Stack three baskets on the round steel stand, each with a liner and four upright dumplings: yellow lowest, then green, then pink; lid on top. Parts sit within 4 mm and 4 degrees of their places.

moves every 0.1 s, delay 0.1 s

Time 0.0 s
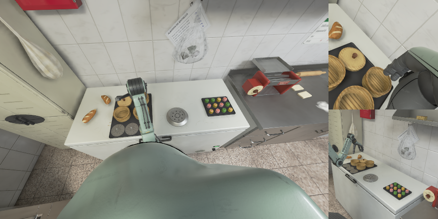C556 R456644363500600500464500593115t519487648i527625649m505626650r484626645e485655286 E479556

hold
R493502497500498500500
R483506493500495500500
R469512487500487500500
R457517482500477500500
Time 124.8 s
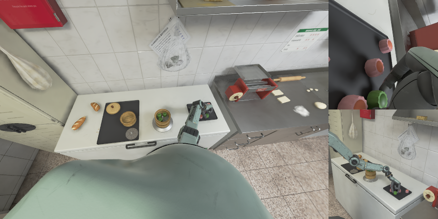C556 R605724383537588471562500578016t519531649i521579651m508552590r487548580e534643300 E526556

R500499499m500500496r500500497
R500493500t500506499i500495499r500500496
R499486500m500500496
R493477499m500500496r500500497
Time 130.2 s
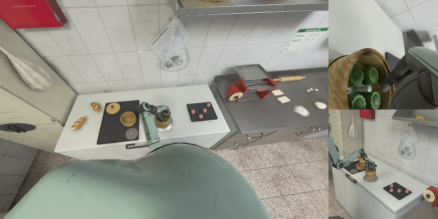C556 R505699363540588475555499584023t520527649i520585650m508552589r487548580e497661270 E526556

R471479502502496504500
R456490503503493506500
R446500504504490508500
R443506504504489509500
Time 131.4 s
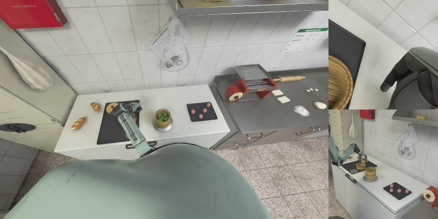C556 R438698370509600498515501599023t520527649i520585650m508552589r487548580e482657274 E526556

R452512505501493508500
R465514503500495505500
R480514502500498503500
R491510501
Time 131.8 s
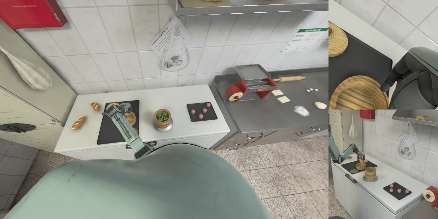C556 R420702372501600499506501600023t520527649i520585650m508552589r487548580e478655276 E526556

hold
hold
hold
Ri500501500
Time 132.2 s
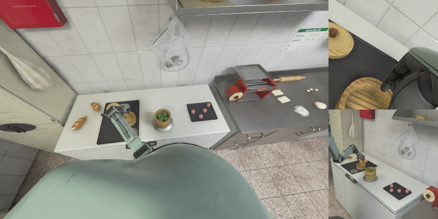C556 R418705372500600499505501600023t520527649i520585650m508552589r487548580e476654277 E526556

Rt499492502i500511500m500501506r500500501
Rt498470501i500535495m499515527r499501515
Rt498450492i502552486m497555545r497529546
Rt500446481i503551480m498586534r496582550
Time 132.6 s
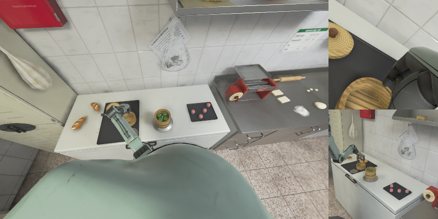C556 R418705372500600499505501600056t518508651i520608649m507559608r486548590e477654277 E526556

Rt499459478i504535481m499587508r498602524
Rt499478484i505517489r500576497
Rt501492492i504508494r502529490
Rt502497496m500506497r501511494
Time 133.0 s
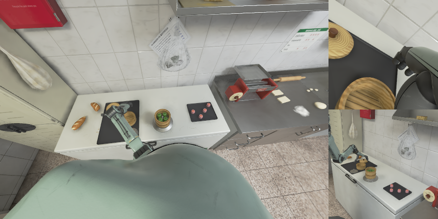C556 R418705372500600499505501600115t517458629i525653628m505653628r483649627e477654277 E526556

hold
hold
R500508500t500502501i501498502m500498502r500498502
R500517500t500506504i501495505m500495505r500494506
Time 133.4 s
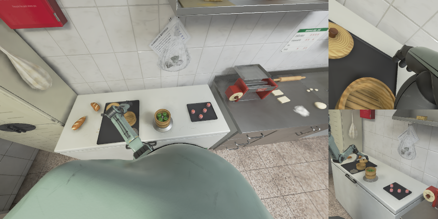C556 R418705372500600499505501600115t519457626i527655626m505656627r484656623e477654277 E526556

R501524500t500508508i500491508m500492508r500491508
R501527500501501500500t500510509i500490509m500490509r500490509
R500524499t500505506i500499500m500499500r500496504
R500516499t500502501i500499500m500500499r500496503
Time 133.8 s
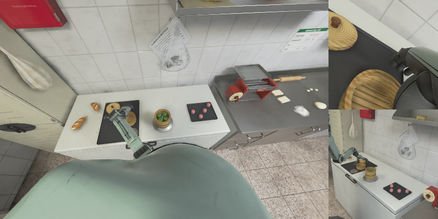C556 R418716372500600500506500600115t519466635i527646635m505646636r484646633e477654277 E526556

R500508500t500498499i500498502m500498502
Rt500501501i500497503
Rt500502502i500497504m500496504
Rt500503502i500497503m500497503
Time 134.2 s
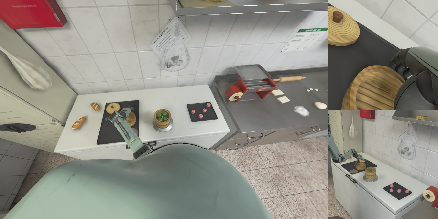C556 R418719372500600500506500600115t519467636i527644636m505645637r484643634e477654277 E526556

Rt500499500i500499500m500499500
Rt500502501i500497501m500498501r500495504
Rt500501500i500496503m500497502r500497502
Rt500505502i500493506m500494505r500495504
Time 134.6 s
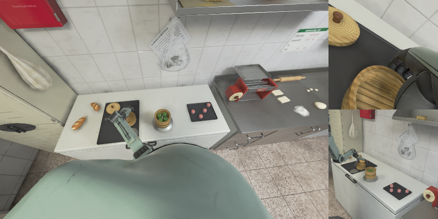C556 R418719372500600500506500600115t520469638i527642638m505642639r484641636e477654277 E526556

Rt500507504i500490507m500491507r499494505
Rt500510506i500489507m500489507r499491506
Rt500509506i500489507m500489507r500489506
Rt500503502i500499500m500489504r500489504
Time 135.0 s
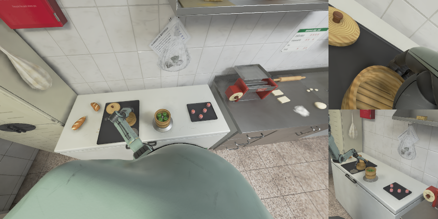C556 R418719372500600500506500600115t519476642i527633645m505632647r484633642e477654277 E526556

Rt500501499i500494502m500500499r500495503
Rt500505500i500493502r500498501
Rm500504498
Rt500506502m500499500
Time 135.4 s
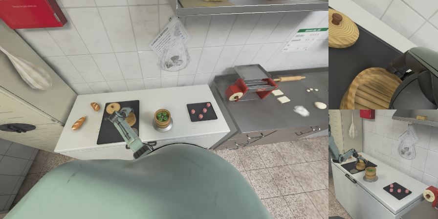C556 R418718373499600501506499600115t520475641i528632646m505630647r484625646e477655276 E526556

Rt500506502i500494501
R501502499t499507503i499493502
R501497499
R501488499t499508502i499492502m500499500
R504473499499499499500t500509502i499492502m500498500
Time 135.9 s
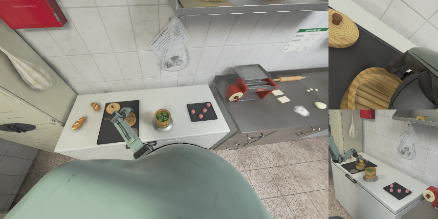C556 R418718372500600501506499600115t520477642i528632646m505629647r484625645e477655276 E526556

R509460500i500495501m500496501r500498501
R521454499499499500500t500509503i500494502m500494503
R534453498499498500500t500508503
R545459498500498500500t500493499i501504499m500503500r500500499
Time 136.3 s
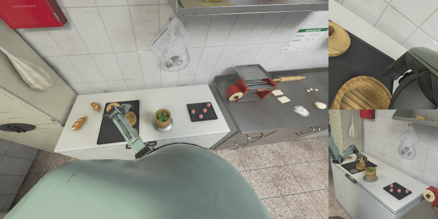C556 R423702372500600500505500600115t519486644i527619651m505626648r484624646e480656275 E526556

R552467497500498500500t500493499i501503498m500501500r500498499
R556475496499498499500t500497501m500497500
R538487498499499499500t500506504m500496501
R515496500t500509504i500501500m500496501
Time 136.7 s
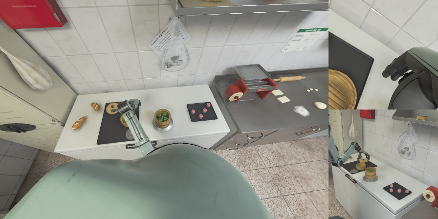C556 R444687370500600501502499600115t519483645i528619650m505625649r484622645e490660271 E526556

Rt500504501i500498501m500497500
Rt500509501i499493502m500495500
R497501500500500500500t500499500i500503500m500502500r500502500
R490506500t500494499i500509498m500507500r500506500
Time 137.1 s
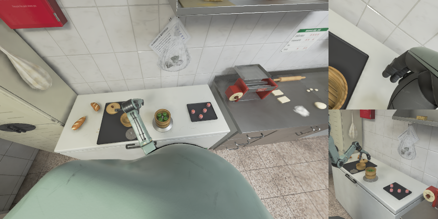C556 R448686370500600500501500600108t519492648i527618651m505620650r484621645e491660270 E526556

R479512500500499500500t500489497i500512496m500511498r500509498
R465518501500498500500t500489495i500511495m500511495r500510495
R455524501500498500500t500489494i500514493m500511494r500509494
R452526502500498500500t502489492i500514492m500511492r500509494
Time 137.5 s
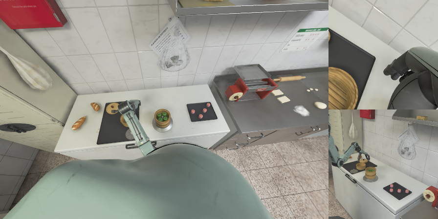C556 R436692371500600500500500600115t519481645i527627648m505631647r484632642e485659272 E526556

R456526501500498500500t498491494i500514491m500509493r500510494
R470523500t497494496i500508493
R484519500501499501500t499497498i500503496
R494510500m500501500r500501499
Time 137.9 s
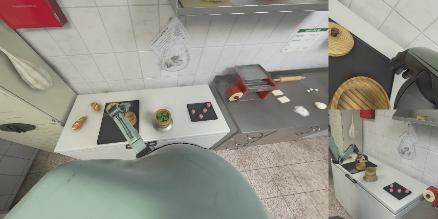C556 R420703371501600499497501600115t518471638i527642639m505642639r484643635e479656275 E526556

hold
hold
R501500500
R500502500
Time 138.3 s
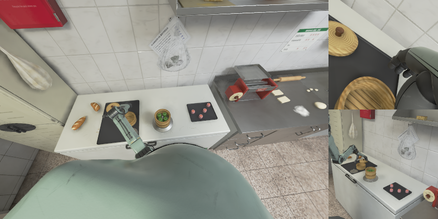C556 R419705371500600500497500600115t519470637i527641638m505642639r484643635e479656275 E526556

R500509501
R500516501
R500524501
R500527501
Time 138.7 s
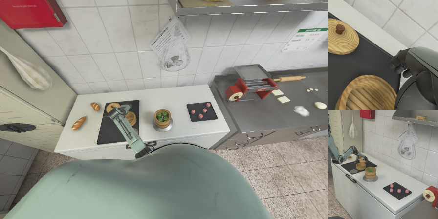C556 R419709371500600500497500600115t519470637i527641638m505642639r484643635e479656275 E526556

R500523500
R500516500
hold
R500501500
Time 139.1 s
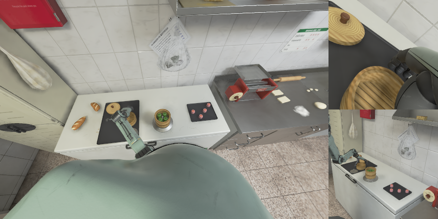C556 R419719372500600500497500600115t519470637i527641638m505642639r484643635e479656275 E526556

hold
hold
Rt500502501i500499501m500498501r500497502
Rt500505504i500495504m500494504r500494504
Rt500509506i500492506m500491506r500491506
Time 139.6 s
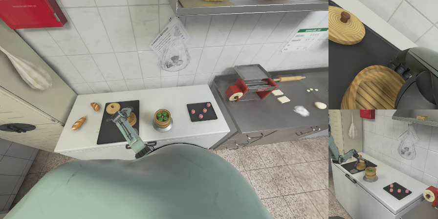C556 R419719372500600500497500600115t519471638i527641639m505641640r484641636e479656275 E526556

Rt500510506i500490507m500490507r500490507
Rt500505503i500489507m500489507r500489507
Rt500494495i500497501m500499500r500495503
Rt500500498i500495501
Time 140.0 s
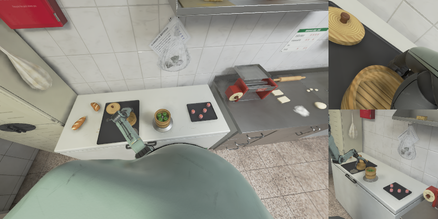C556 R419719372500600501497499600115t519475641i527635645m505631648r484628645e479656275 E526556

Rt500507501i500494501
Rt500505502i500500498m500501499
Rt500504502
R500501500t500503501i500496500m500497502
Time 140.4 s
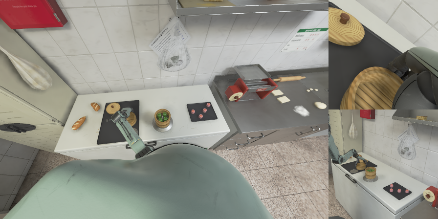C556 R419719372500600501497499600115t519477641i527633646m505633645r484629644e479656275 E526556

R500494501t500507503i500494503m500495503r500496501
R501484500t500507503
R504470499t500508503i500493503
R510458499t499508502i499491503m500495501r500497501
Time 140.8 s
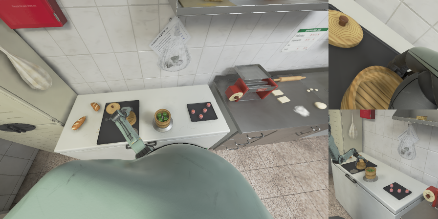C556 R419714371500600500497500600115t520480643i528633646m505632647r484626645e479656275 E526556

R522453499499499500500t499509502i499490503m500494501r500496501
R534454498499498500500t498509502
R545460497
R553468497499498500500t497511502i500489504m501493501
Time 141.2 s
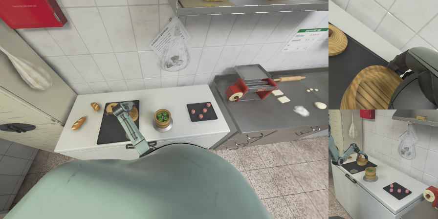C556 R430694371499600500495500600115t521481644i527633645m505632647r483626645e484658273 E526556

R557475497
R560481497500498499500t497512502i500487504m501492501r501496501
R561487496500498499500
R562491496499498499500
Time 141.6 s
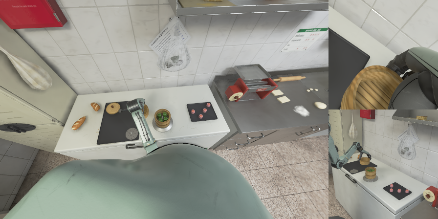C556 R459684369499600500492500600115t521482644i528633645m505632647r484626645e497662267 E526556

R562494497
R562496497500499499500t496512502r501495501
R559498496500498500500
R553501497
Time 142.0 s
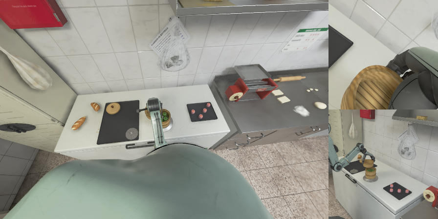C556 R483682368499600500489500599115t520482644i528633645m505632647r484626645e503663263 E526556

R538507498
R522510499
R509507500
hold
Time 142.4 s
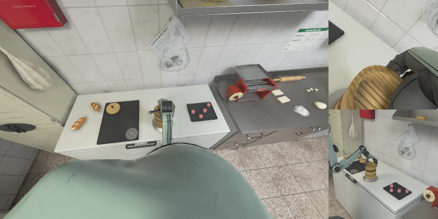C556 R497685367499600500489500599115t520482644i528633645m505632647r484626645e507664260 E526556

R499500499500500499500
Rt495511502r501494502
R500501500500500499500
R500504500500500498500
